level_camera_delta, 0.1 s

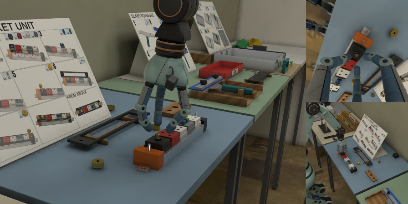R 29 267 803, -7 100 3, -90 -8 44, 33, tips 0 -25 147, 21 12 147, -21 12 146. Base. Camera 1145, 2 26 96, 100 -6 0

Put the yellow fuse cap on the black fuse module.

R501492539511500516501t500499500i501501500m499500500
